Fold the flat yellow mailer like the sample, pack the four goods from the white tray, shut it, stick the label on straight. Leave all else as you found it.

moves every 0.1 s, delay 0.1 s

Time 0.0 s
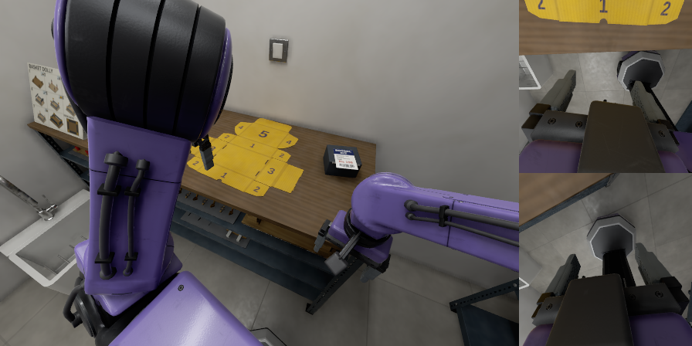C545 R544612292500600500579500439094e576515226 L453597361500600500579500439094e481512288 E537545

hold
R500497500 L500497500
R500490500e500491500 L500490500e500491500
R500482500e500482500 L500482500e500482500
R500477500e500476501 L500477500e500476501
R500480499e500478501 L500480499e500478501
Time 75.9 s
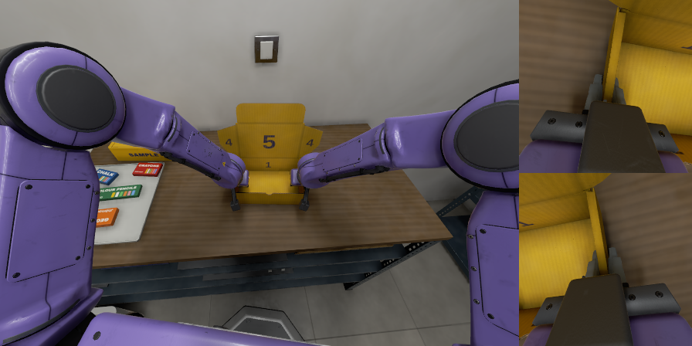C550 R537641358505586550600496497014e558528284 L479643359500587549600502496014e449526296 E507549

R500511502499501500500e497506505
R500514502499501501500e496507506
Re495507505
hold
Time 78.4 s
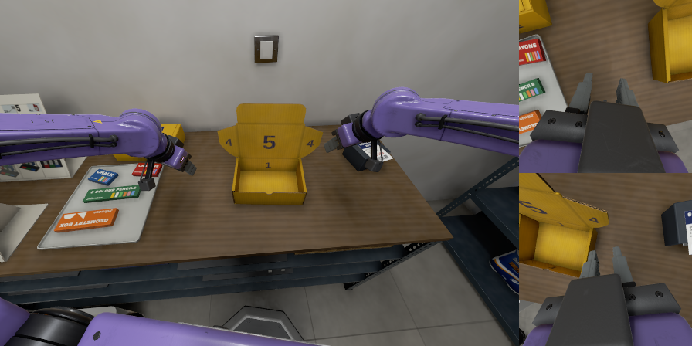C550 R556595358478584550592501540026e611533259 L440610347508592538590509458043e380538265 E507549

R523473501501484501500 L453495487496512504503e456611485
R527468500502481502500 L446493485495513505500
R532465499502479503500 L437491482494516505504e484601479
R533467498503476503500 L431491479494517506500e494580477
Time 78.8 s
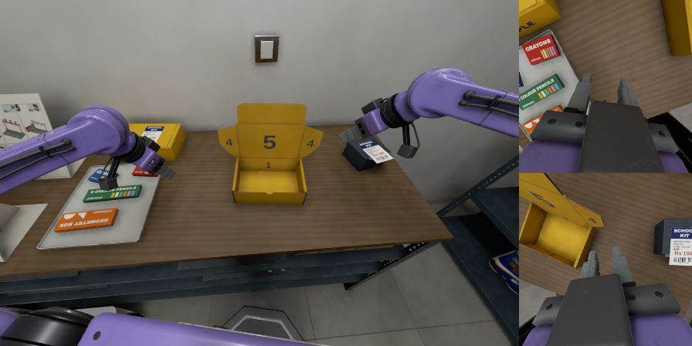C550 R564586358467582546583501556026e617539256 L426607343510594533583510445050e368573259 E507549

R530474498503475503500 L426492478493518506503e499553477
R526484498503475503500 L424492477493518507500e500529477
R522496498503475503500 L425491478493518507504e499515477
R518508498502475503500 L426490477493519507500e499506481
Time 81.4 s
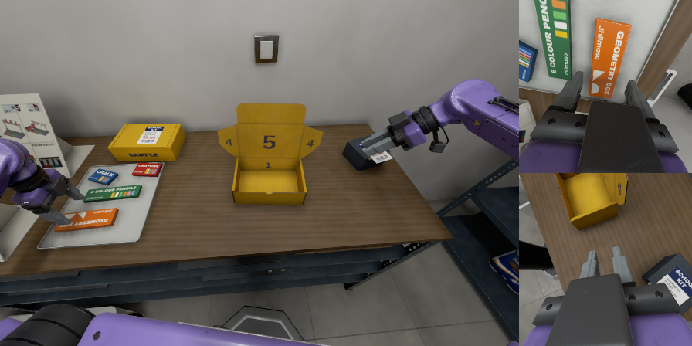C550 R578598356436575514521500598026e620556264 L361627323500600500511500401072e369597243 E507549

L500517500
L501533500500499500500
L502542499
L502539500
L501529500e504509495
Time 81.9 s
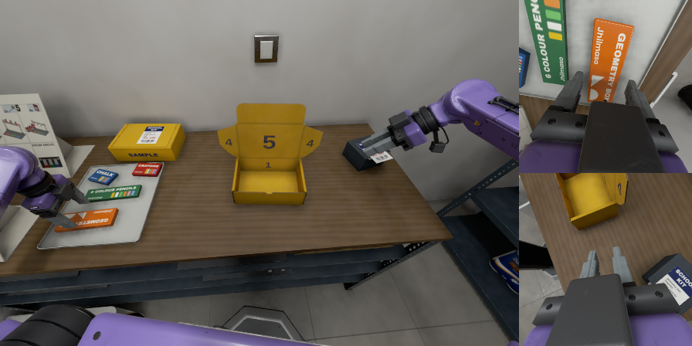C550 R578598356436575514521500598026e620556264 L362636323500600500512500401072e371601242 E507549

L501521499e501502496
L500512499e500500497
hold
L500502500
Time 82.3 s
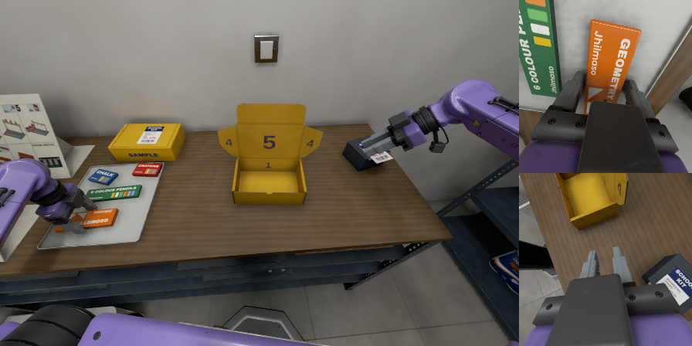C550 R578598356436575513521500598026e620556264 L362643323500600500512500401072e371602240 E507549

hold
L500500500500500500486
hold
hold
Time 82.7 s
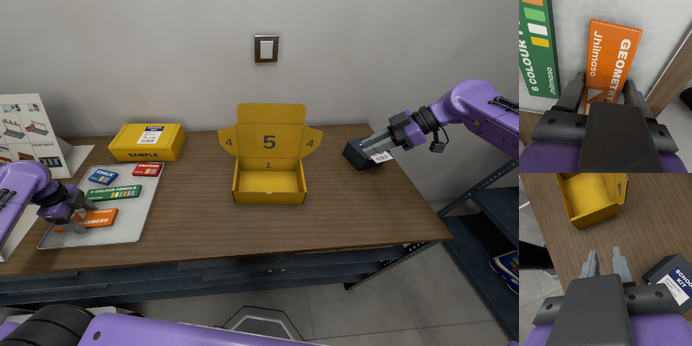C550 R578598356436575514521500598026e620556264 L362643323500600500512500401060e371602240 E507549

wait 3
L509479500
L520460500
L539451499
L554456498500501500500
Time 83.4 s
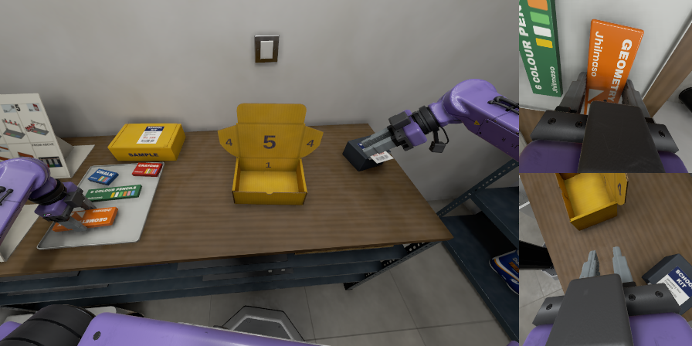C550 R578598355436575513521500598026e621556264 L365637323500600500512500401060e370598240 E507549

L567468497500502500500e494480505
L573478498499503500500e495483510
L576484497499503499500
L577487497
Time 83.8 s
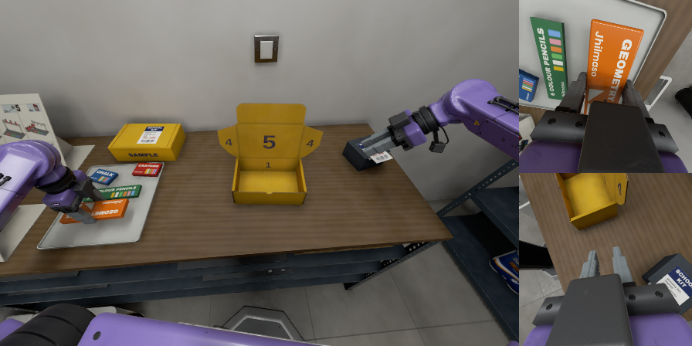C550 R578598356436575513521500598026e620556264 L385627322499600500510500401060e368592243 E507549

L577488497500502499500
L577489497500502499500
L577489496500503499500
L577489497
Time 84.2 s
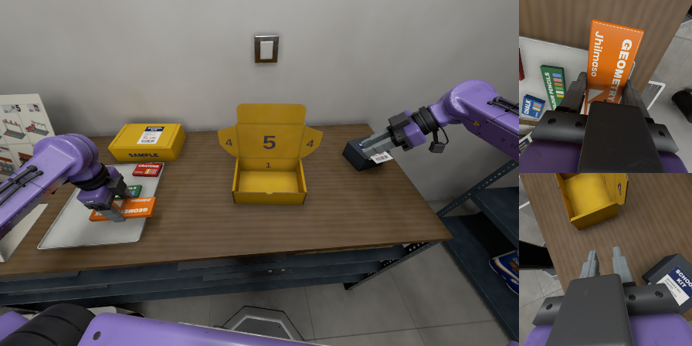C550 R578598356436575513521500598026e620556264 L408623321499600500508500400060e367583252 E507549

L578489498500503499500
L578490500
L577491505500503499500
L576493510
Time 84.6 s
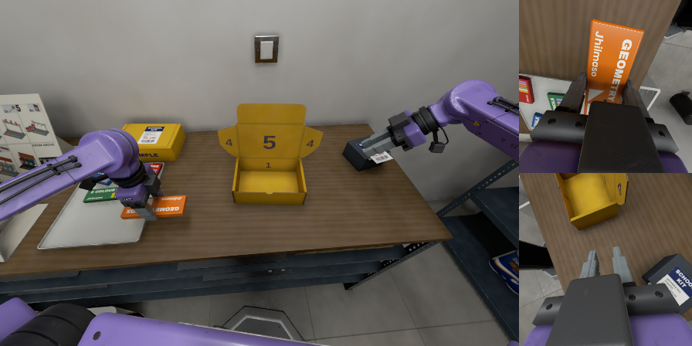C550 R578598356436576514521500598026e620556264 L432620321499600500505500400060e371566267 E507549

L575495518500502499500
L574497524500502499500e553455561
L572499530500502499500e559466558
L571500534500503499500e562477554
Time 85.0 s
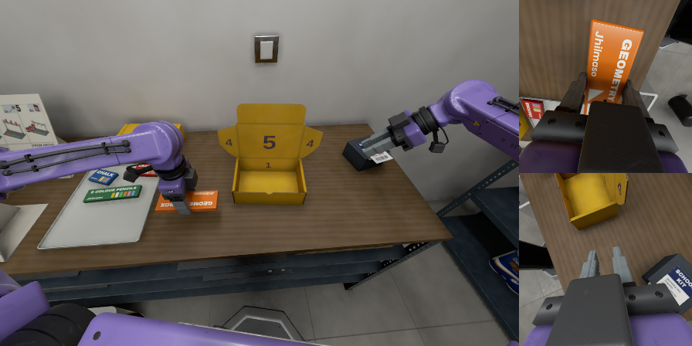C550 R578598356436576514521500598026e620556264 L455618326499600499503499400060e386549286 E507549

L570502537e564485550
L569502538501503499500e566491545
L569502539e567497540
L568502540501502499500
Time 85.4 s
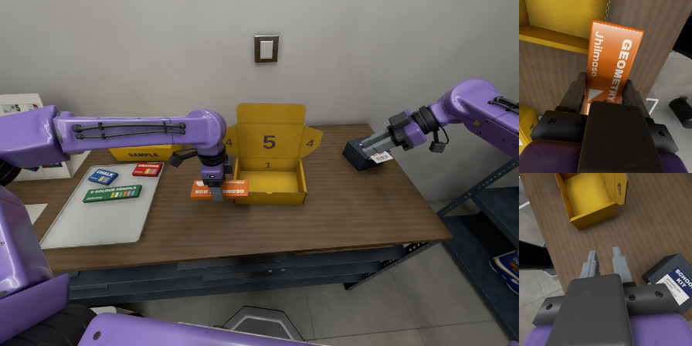C550 R578598356436575514521500598026e620556264 L476619337499600499500499400060e407545301 E507549

L568502540501502499500
L566502539501502499500
L560502535501502499500
L551502529501502499500e554516514
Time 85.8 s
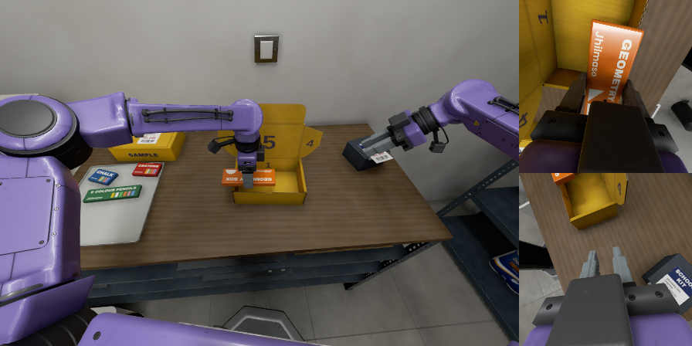C550 R578598355436575514521500598026e620556264 L497620349499600499498499400060e428547309 E507549

L534501520e536513508
hold
hold
hold
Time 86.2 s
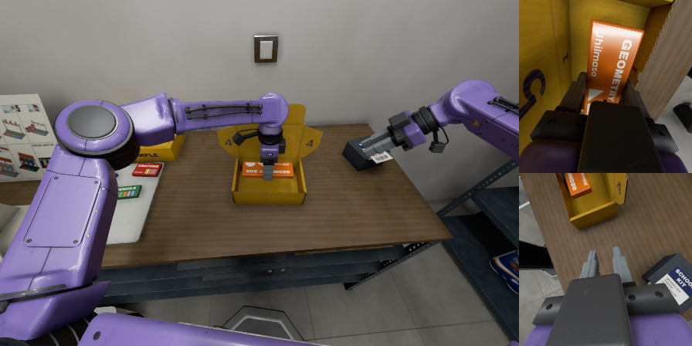C550 R577598355436575513521501598026e620556264 L507620355499600499496499400060e437550311 E507549

hold
hold
L501518501
L500536501
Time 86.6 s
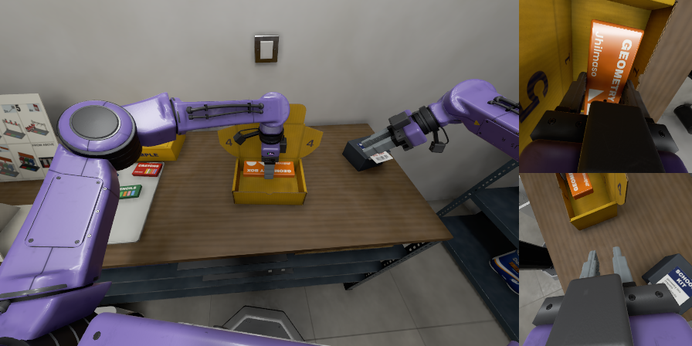C550 R578598356436575514521500598026e620556264 L508620355500600500496500400060e438551312 E507549

L500551500500499500500
L500553501e502526507
L500545500
L500535500
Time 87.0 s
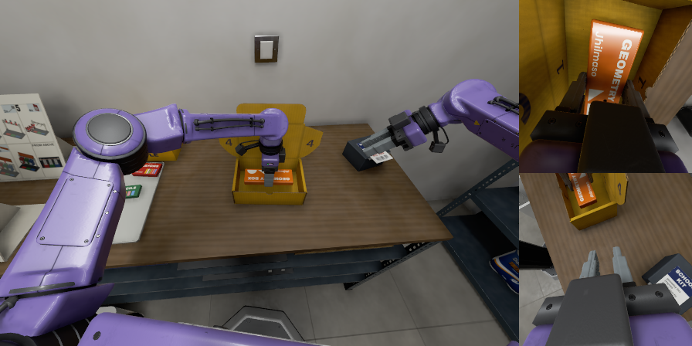C550 R578598355436575513521500598026e620556264 L508635356500600500497500400060e439558314 E507549

L499524500
L500516500
L499509500
L500505500500500500509
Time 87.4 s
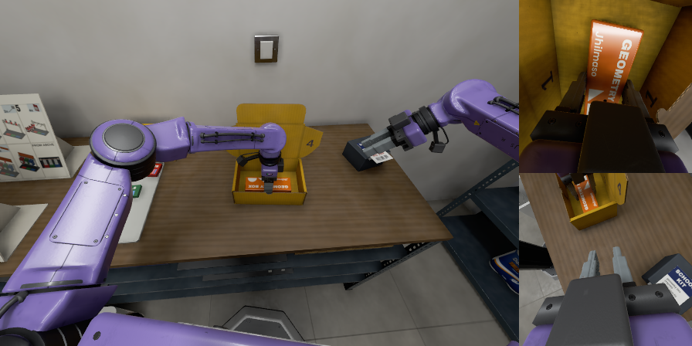C550 R578598356436575514521500598026e620556264 L508643356500600500497500400060e440561314 E507549

hold
hold
hold
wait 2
L500480500
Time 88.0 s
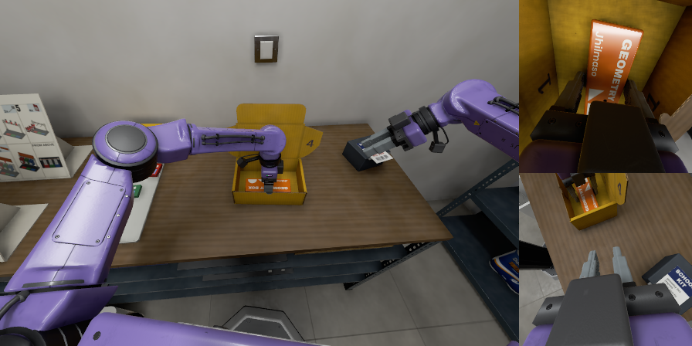C550 R578598356436575514521500598026e620556264 L508644356500600500497500400069e440561314 E507549

L500460500
L500442500e493473493
L496438499e491472492
L480447498500499500500e477475491
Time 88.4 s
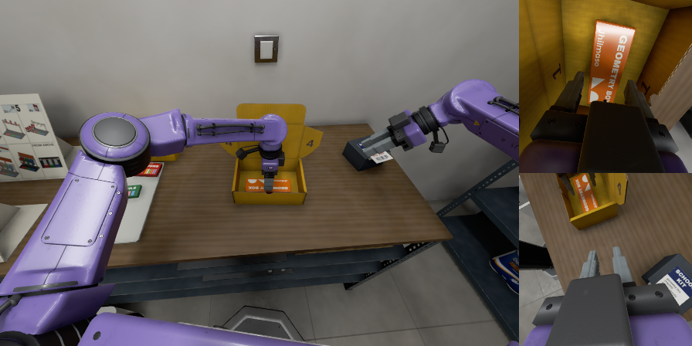C550 R578598356436575513521500598026e620556264 L508630356500600500497500400069e438555313 E507549

L460460497e462477489
R499500500 L442477497499498500500e447486488
L431490496499498500500
L426499495499498500500
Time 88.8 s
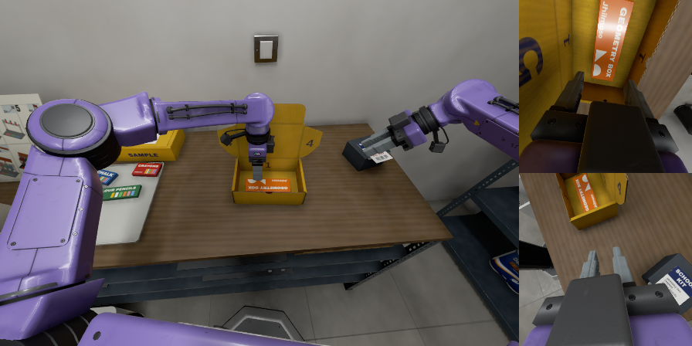C550 R577598356436575513521500598026e620556264 L493620355500600500499500400069e424549309 E507549

L425504495500498500497
L424506495500498500497e440505476
L425506495499498500500e442510474
L424506495499498501500e445513471
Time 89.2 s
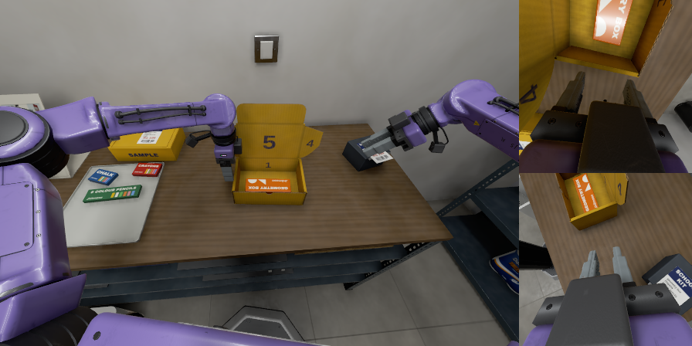C550 R577598355436575513521500598026e620556264 L470620354501600500501500400066e405549302 E507549

L424506495499498501500e449514469
L424507495500498501500e452515466
L424506495500497501500e455518465
L424506495
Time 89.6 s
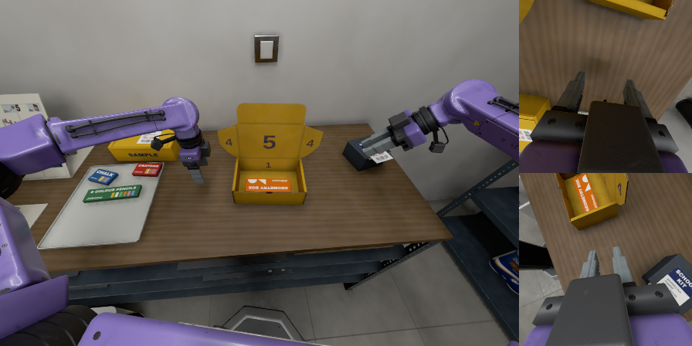C550 R577598355436575513521500598026e620556264 L447622353500600500503500400066e389554292 E507549

L424506494499498500500
L424506495499498500500
L424507495499498500497
L424506495500498501497
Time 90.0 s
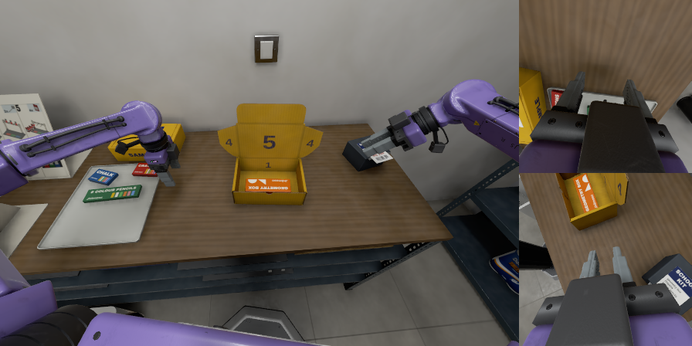C550 R577598355436575513521500598026e620556264 L424624352501600500506500400063e378560281 E507549

L424506495500498501500
L425506495500498501500
L424506495500497501500
L424506495
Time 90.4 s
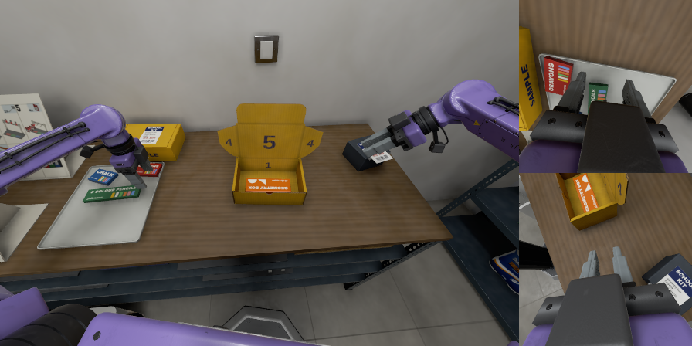C550 R577598355436575513521500598026e620556264 L400625350500600500508500400063e372566271 E507549

L424506495500497501500
L425506495
L429505495499498501500
L447504496
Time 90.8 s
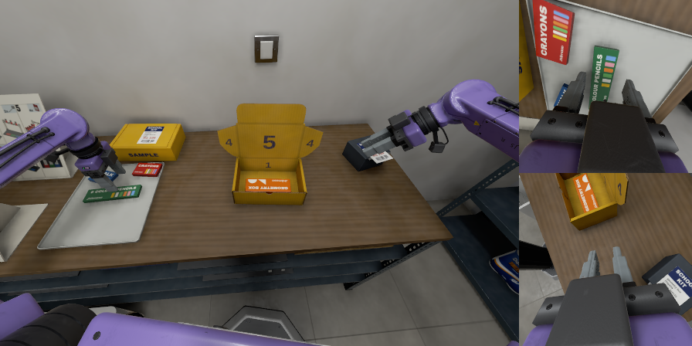C550 R577598355436575514521500598026e620556264 L377627349500600500510500401063e369570266 E507549

hold
hold
hold
hold
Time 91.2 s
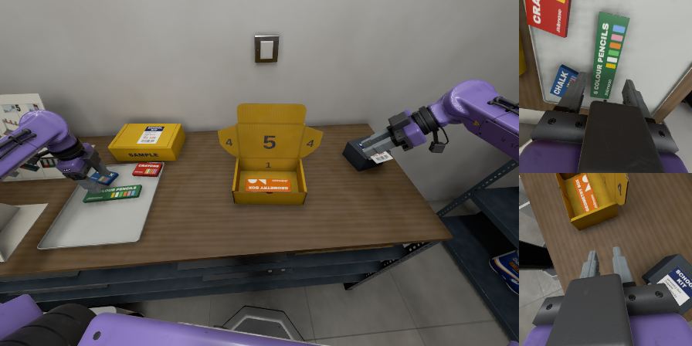C550 R577598355436575514521500598026e620556264 L369628349500600499511499401063e369571265 E507549

hold
L500516500
L500532500500499500500
L500541499
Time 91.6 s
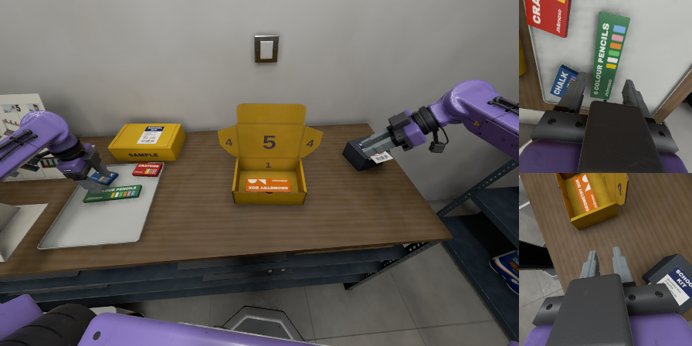C550 R577598356436575514521500598026e620556264 L369631349500600499511499401063e369571265 E507549

L500539499
L500530499
L500521499
L501512500
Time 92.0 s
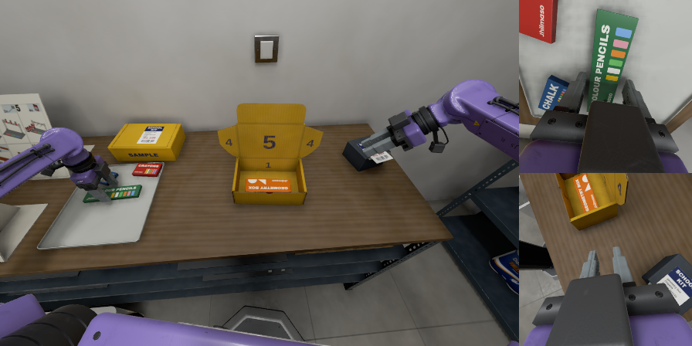C550 R577598355436575514521500598026e620556264 L369642348500600499512499401063e370572266 E507549

hold
L500502500
hold
L500500500501500500485
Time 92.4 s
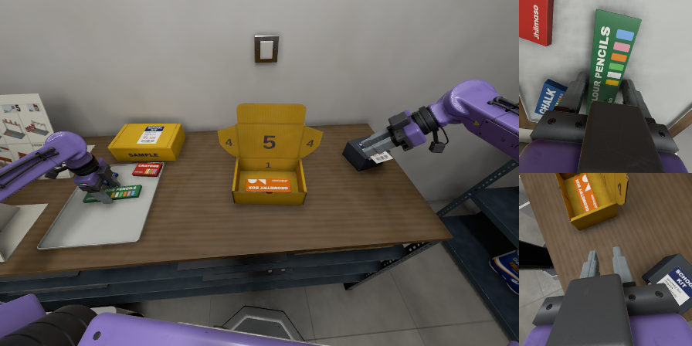C550 R577598355436575514521500598026e620556264 L369643348500600499512499401063e370572266 E507549

L500500500
hold
hold
hold
hold
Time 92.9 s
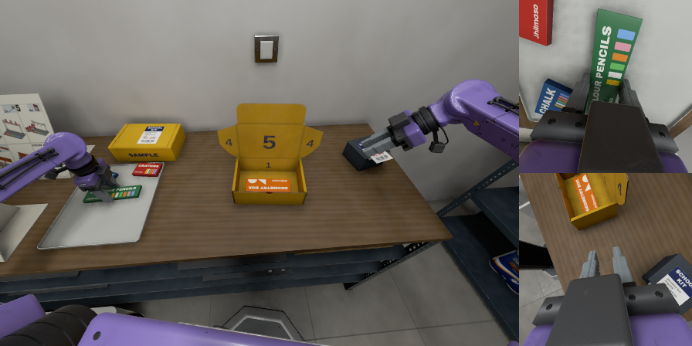C550 R577598355436575514521500598026e620556264 L369643349500600500512500401049e370572266 E507549

L509480500
L520461500
L537451499500501500500
L551455498
L563467498499502500500
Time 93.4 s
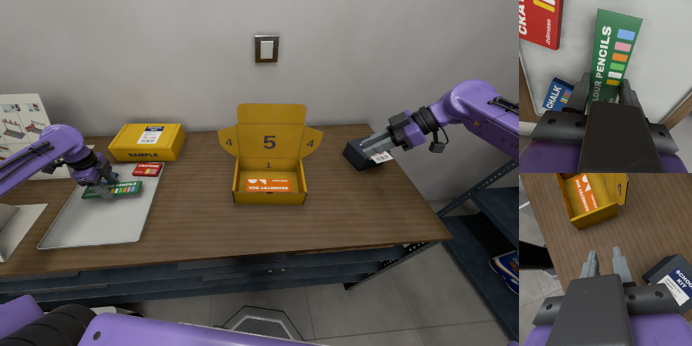C550 R577598355436575513521500598026e621556264 L376633348500600500512500401049e369571265 E507549

L570477499499502500500e504492512
L573484499499503500500e507489517
L574487498
L574488498500503499500
